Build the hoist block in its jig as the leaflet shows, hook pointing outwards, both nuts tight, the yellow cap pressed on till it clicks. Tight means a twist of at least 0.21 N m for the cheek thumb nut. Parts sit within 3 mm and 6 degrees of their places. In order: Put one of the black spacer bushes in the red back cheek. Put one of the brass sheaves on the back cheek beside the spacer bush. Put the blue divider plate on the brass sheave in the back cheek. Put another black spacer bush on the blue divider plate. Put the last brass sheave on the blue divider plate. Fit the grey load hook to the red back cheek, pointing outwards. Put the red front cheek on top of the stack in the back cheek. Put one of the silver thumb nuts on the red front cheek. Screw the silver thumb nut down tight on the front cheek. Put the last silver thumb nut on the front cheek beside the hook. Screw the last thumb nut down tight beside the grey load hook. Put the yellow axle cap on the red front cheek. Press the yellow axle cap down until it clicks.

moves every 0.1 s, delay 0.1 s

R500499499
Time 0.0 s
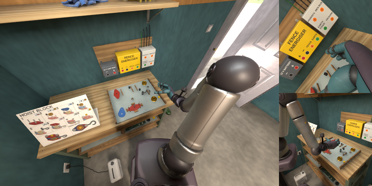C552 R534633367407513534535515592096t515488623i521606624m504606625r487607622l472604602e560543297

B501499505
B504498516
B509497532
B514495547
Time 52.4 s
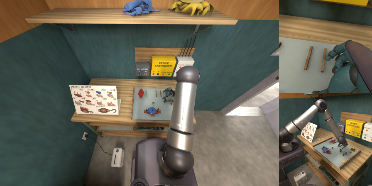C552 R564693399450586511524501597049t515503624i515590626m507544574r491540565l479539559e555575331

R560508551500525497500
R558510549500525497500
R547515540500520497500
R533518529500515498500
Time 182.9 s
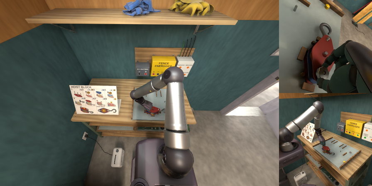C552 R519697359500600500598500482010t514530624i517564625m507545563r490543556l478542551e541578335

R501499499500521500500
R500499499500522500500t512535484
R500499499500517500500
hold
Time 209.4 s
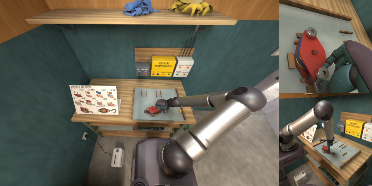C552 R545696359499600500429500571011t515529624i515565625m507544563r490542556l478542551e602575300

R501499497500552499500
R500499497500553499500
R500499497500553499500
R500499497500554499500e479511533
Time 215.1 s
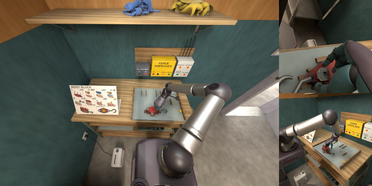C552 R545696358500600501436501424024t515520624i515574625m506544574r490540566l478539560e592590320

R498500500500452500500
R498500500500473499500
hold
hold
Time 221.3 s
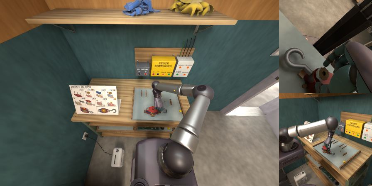C552 R545696358500600500530500405024t515520624i515574626m507544566r490541559l478541553e586602329

R500499499500429500500m499500505r500500504l500500503e484480504
R500499498500428500500r500500502l500500502
R500499498500427499500m500500502r500500502e498477494
R500499498500427499500
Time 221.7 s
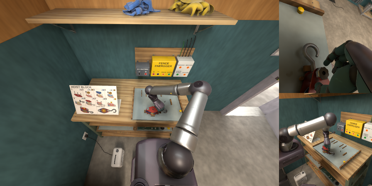C552 R545696358499600500588501453024t515520624i515575625m506543573r490540564l478540557e581596330

R500499498500427499500r500500501l501500501
R499499497500427500500
R500499497500426500500e521471472
R501499497501426500500l500500501
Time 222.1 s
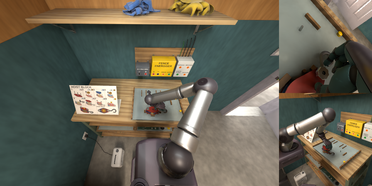C552 R545696358500600500595500533024t515520624i515575625m506543574r490540566l479539559e583587326

R502499497501427500500e533474458
R502499498501427500500
R502500498500428500500e532480452
R502500498500429500500
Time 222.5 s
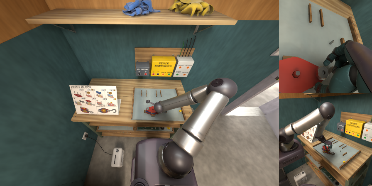C552 R545697358500600500540500591024t515520624i515575625m506543574r490540566l479539560e592578315

R502500498500431500500
R503499499500432501500
R503499500500432501500
R504499500500431501500
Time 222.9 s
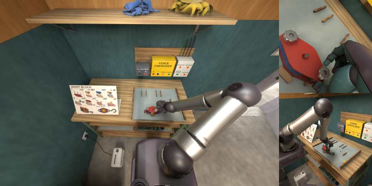C552 R545696358500600500464500593024t515520624i515575625m506543574r490540566l479539560e599573303

R503499501500430500500e513521502
R503499501500428500500
R502499502500428500500e498527526
R500499502500427501500
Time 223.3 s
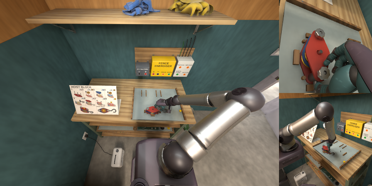C552 R545696358501600500408501540024t515520624i515575625m506543574r490540566l479539560e603578302

R500499501499427501500
R499498501499427500500
R499498501499427500500
R499498501499427500500
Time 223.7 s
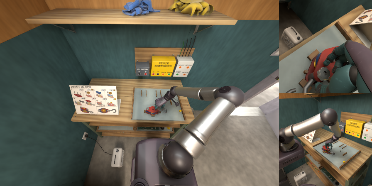C552 R545697358500600501408500460024t515520624i515575625m506543574r490540566l479539560e599587313

R498499501499427500500
R498500501500431500500
R498499501500450500500
hold
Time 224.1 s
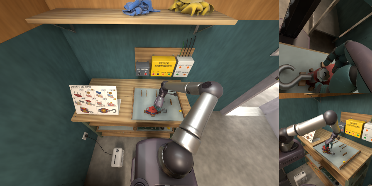C552 R545696358499600500466500406024t515520624i515575625m506543574r490540566l479539560e587592325

hold
R500500500500497499500
R499500500
hold
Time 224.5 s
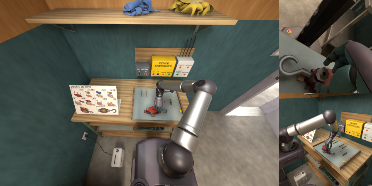C552 R545696358500600500490500401024t515520624i515575625m506543574r490540566l479539560e583592328

hold
R500499499500499500500t500511501i500488500
hold
Rt500511500i501487500
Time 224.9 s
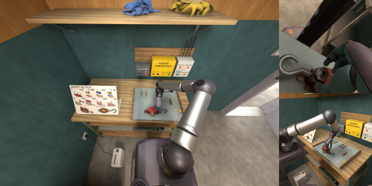C552 R545696358500600500490500400021t515522624i515573626m506543574r490540566l479539560e582592328

R500500499500501500500t500503499i500496499
R500500499500503500500t501506498i501493498m500500498r500500498l500500498
R500500499500507500500t501511496i501489496m500500497r500500497
R501499500500524500500m500500497l501500497
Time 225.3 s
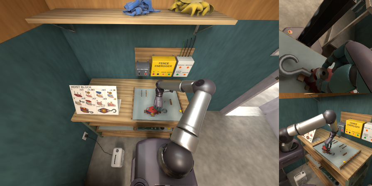C552 R545696358500600500490500400012t515527625i515565626m506543574r490540566l479539559e583592328

R501499500501543500500t501513497i502488497m500500497r500500497
R501499500501559500500i502488497m500500497r500500497l501501498
R501499500500567501500m500500497l501500498
R501499499500570501500t502511497m500500497r500500497l500500498
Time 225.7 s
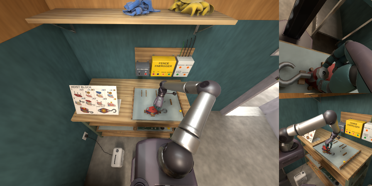C552 R545696358501600500454501411011t514529624i515565626m506543570r490540562l479540556e588591324

R501499499500572501500
R501499499500572500500m500500497r500501497l500500498
R502499499500572500500
R502499499500569500500m500500497r500501498l500501498
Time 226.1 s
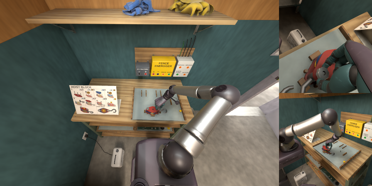C552 R545697359500600500405500469011t514529624i515565626m506544566r490540559l479540554e599586312

R502499498501566501500
R502499498501562500500
R502499498501558500500m500501499r500501499l500501499
R502500498500556500500
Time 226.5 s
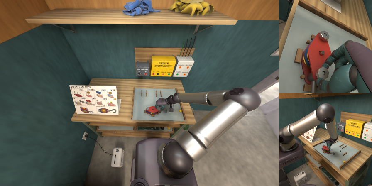C552 R545697359500600500409500542011t515529624i515565626m506544564r490541557l478541552e603579302

R501500498500554500500
R501499497500553499500r499501499
R501499497500552499500e486495515
R501499497500552499500
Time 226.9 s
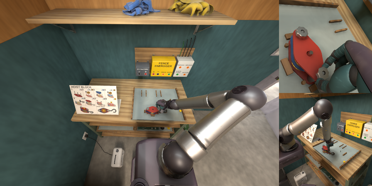C552 R545697359499600500450500587011t515529624i515565626m506545563r490542556l478541551e600574301

R501500497500552499500
R500500497500553499500e479509531
R500499497500555499500
R500499497500556499500e474516536
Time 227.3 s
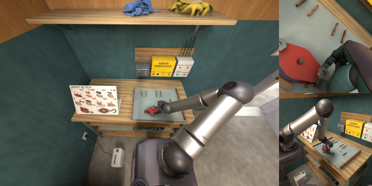C552 R545697359499600500507500600011t515529624i515565626m506545563r490543556l478542551e595575308

R499499497500558499500
R499499498499559499500e474523536
R499499498499561499500
R499499498499564499500
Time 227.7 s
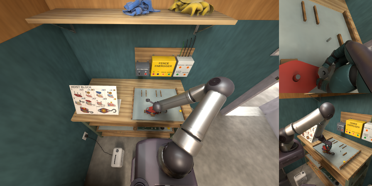C552 R545697358499600501565500576011t515529624i515565626m506545563r490543556l478542551e587580319

R499499498499566499500e481528526
R499499498499568500500
R499499499499570500500
R499499499499571500500
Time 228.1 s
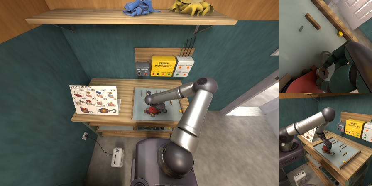C552 R545697358500600501599500513011t515528624i515565626m506545563r490543556l478542551e581589328

R499499499499571500500e503528507
R500499499500571500500
R500499499500571501500
R500499500500571501500
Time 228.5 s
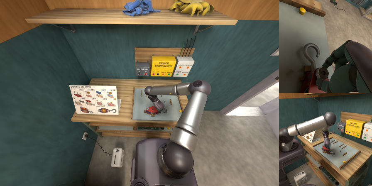C552 R545697358500600500579500438011t515528624i515564626m506545563r490543556l478542551e581597331

R500500499500568501500
R500499499499549500500
R500499499499528500500t503511497
hold
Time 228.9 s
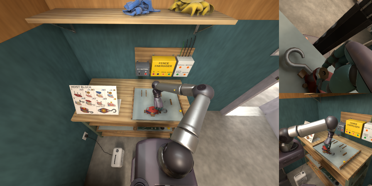C552 R545697358500600500516500401011t515528624i515564626m506545563r490543556l478542551e587602328

hold
hold
hold
R501499499501498500500t501506499i501494498
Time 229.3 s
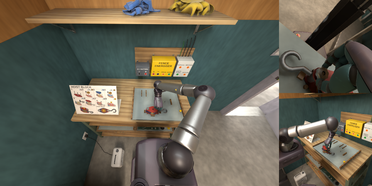C552 R545696358500600500507499400011t516528624i515564626m506544563r490543556l478542551e588602328

R501499499501497500500t500499500i500499500
R501499499501496500500t500498500i500502500
R500500499500493500500t500496500i500504500
R500500500500477500500t500491500i500510500m500500502r500499502l500500501
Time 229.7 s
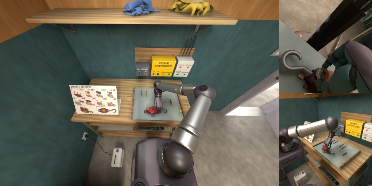C552 R545696358500600500510500401014t515526624i515566626m506545563r490543556l478542551e588602328

R500499500500457500500t500493500i500509500m500500506r501497503l500499504e484496510
R500499499500440500500t500496500i500505500m500498507r500498506l500499503
R499498499500431500500m500499507r500499504l501498505
R499499498500427499500m500500505r500500503l501500503
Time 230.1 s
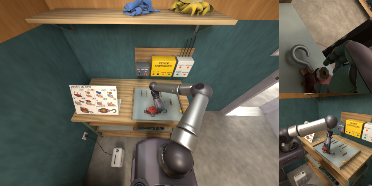C552 R545697358499600500554501416025t515519624i515575626m506543569r490540560l478541554e585601330

R500499498500426499500m500501504r500500502l500500503
R500499498500426499500r500500502l500500502e496475494
R500499498500426500500r500500502
R500499498500426500500r500500502
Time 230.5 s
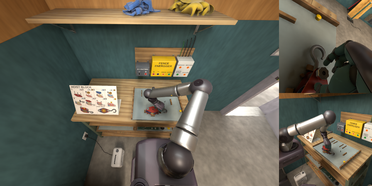C552 R545697358500600500599500483025t515519624i515575626m506544574r490540563l478540558e580593330

R500499497500425500500r500500502l501500501e516471477
R500499497500425500500r500500502
R500499497501425500500l501499501
R501499497501426500500e531473459
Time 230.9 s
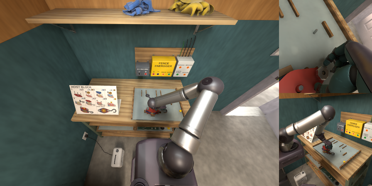C552 R545697358500600500579501562025t515519624i515575626m506544574r490540566l479540559e584584324

R502499497501426500500
R502499498500427500500e534481452
R503500498500428500500
R503500499501430500500
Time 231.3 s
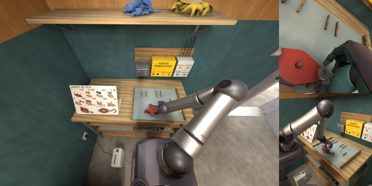C552 R545697358500600500508500600025t515519624i515575626m506544574r490540566l479539560e594576311

R503500499501430500500
R502499500500431500500
R501499501500434500500
R501499501500452501500
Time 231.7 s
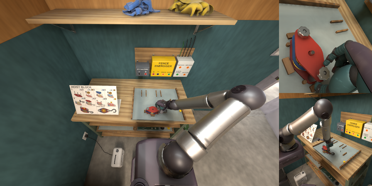C552 R545697358501600500435500576025t515519624i515575626m506544574r490540566l479539560e600574301

R502499501500473501500
hold
hold
hold
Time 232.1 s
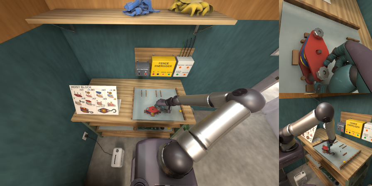C552 R545697358500600500414500551025t515519624i515575626m506544574r490540566l479539560e604578300

hold
R499500500500499500500t500512500i500487500
hold
Rt499512500i500487500
R500499499500501500500t500501500i500497499
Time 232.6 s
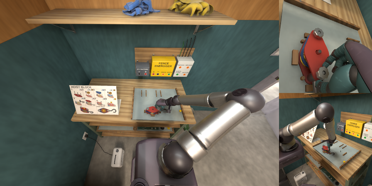C552 R545697359500600500414500550013t515527625i515566626m506544574r490540566l479539560e604579300

R500499499500503500500t501512496i503484495m500500499r500500499l500500499
R501500499500506500500t502526490i505471488m500500497r500500497l500500497
R501500499500519500500t504535484i507463481
R502499498500533500500m500500497r500500497l501500497
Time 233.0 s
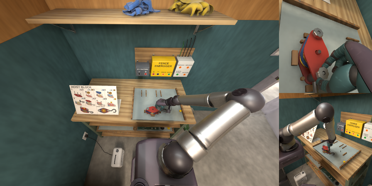C552 R545697359500600500415500552010t515529624i517564626m506544573r490540565l479539559e604578300

R502499497500544500500t505534485i504462481m500500497r500500497l501501497
R502499498500550500500i506463481m500500497e487488506
R502499498500552499500t507535484m500500497r500500497l500500498
R501499498500552499500m500500497r500500497l500500498e484497519
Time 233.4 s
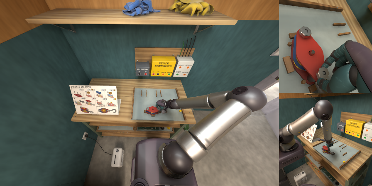C552 R545697359499600500443499582009t513530624i516564626m507544569r490540561l479540555e601575300

R501499498500547499500
R501499498500541499500m500500497r500501498l500501498
R501499498500536499500
R501499498500534499500
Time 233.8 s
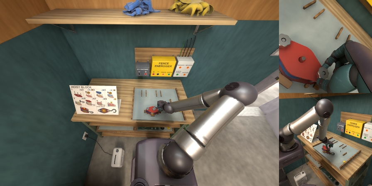C552 R545697359499600500494500600009t515530624i515564626m507544566r490540558l479540553e597575306

R501499499500533499500m500501498r500501499l500501499e485508521
R500499499500533499500
R500499499500533500500
R500499499500534500500i507463482r499501499l500501499
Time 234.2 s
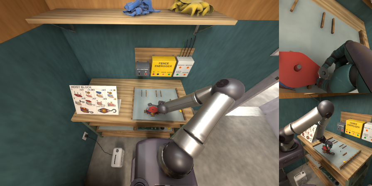C552 R545697359500600500531500595010t515530624i515563626m507545563r490541557l478541551e592577313

R500499499500534500500e485512520
R500499499500532499500
R500499499499523499500
hold
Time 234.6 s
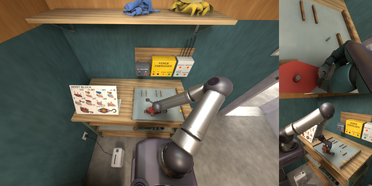C552 R545697359500600501564500577010t514529624i516563626m507545563r490542556l478542551e587580320

hold
Rt508535484r500501500
hold
hold
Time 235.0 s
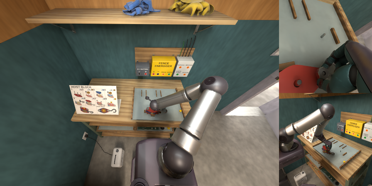C552 R545697359500600500572500569010t514529624i516563626m507545563r490542556l478542551e585581321

R500499499501506501500
R500499499501512501500
R500499499500517500500
R500499499500519500500
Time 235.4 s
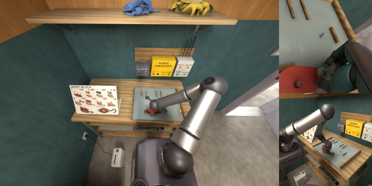C552 R545697359500600500575500566010t515529624i516563626m507545563r490543556l478542551e585581322

R500499499500519500500e494510509
R500499499500518500500
R500499499500513500500
hold
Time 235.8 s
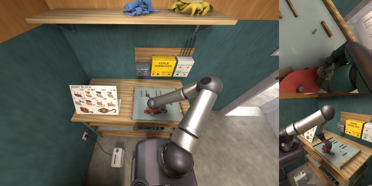C552 R545697359500600500587500549010t514529624i516563626m507545563r490543556l478542551e583584325

hold
Rt509536484
hold
hold
R501499499500507500500
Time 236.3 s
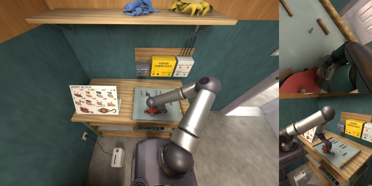C552 R545697359500600500590500544010t513529624i516563626m507545563r490543556l478542551e582585325

R501499499500514500500
R500499499500519500500t510536484i506464482
R500499499500521500500
R500499499500521500500
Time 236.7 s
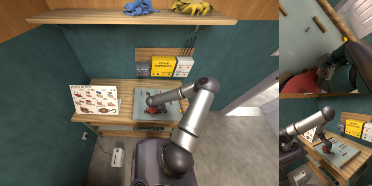C552 R545697359500600500594500533010t514529624i516563626m507545563r490543556l478542551e582586327

R500499499500520500500
R500499499500514500500e499509504
hold
Rt512536483i506464482
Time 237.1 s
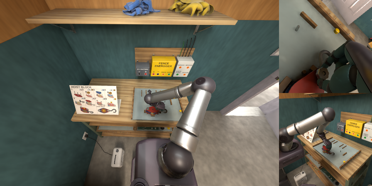C552 R545697358500600500599500513010t513529624i516563626m507545563r490543556l478542551e580588328

hold
hold
R501499499500507500500
R501499499500513500500
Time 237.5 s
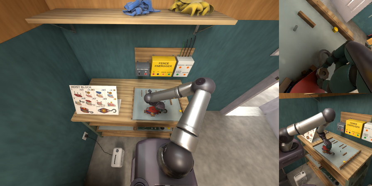C552 R545697358500600500599500510010t513529624i516563626m507545563r490543556l478542551e581589329

R500499499500518500500
R500499499500518500500
R500499499500514501500t513536483i506465482
hold
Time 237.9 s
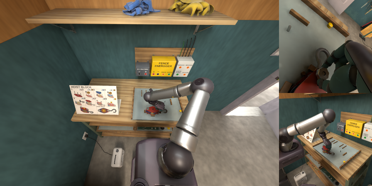C552 R545697358500600500600500495010t513529624i516563626m507545563r490543556l478542551e580591330

hold
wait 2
Rt508519494i502481493
Rt501500500i500499500
Rt500498500i500502500
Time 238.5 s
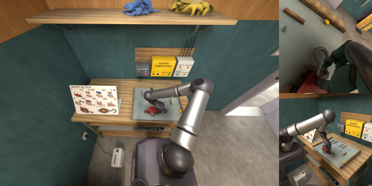C552 R545697358500600500599500489010t513529624i517563626m507545563r490543556l478542551e580591330

Rt501496500i500504500
Rt502491499i500509499m500499503r500499502l500499501
Rt502491500i499511499m500499507r500497503l501497503
Rt502495500i499507499m500498507r500498506l500498504
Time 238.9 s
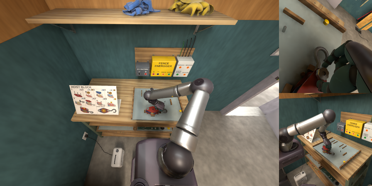C552 R545697358500600500599500488018t513524624i516568626m507545563r490542556l478542551e580591330

Ri499502500m500499507r500499504l501499506
Rm500500505r500500503
Rr500500502l501500504
Ri500499500r500500502l500500502
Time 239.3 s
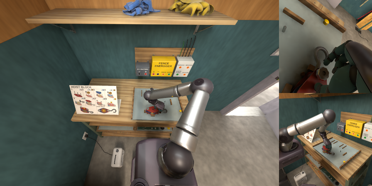C552 R545697359500600500599500488025t515519624i515575625m507543572r490540562l479540557e580591330

Rr500500502
Rr500500502l500499501
Rr500500502
R501498499
R501488499
R505478499502503499500
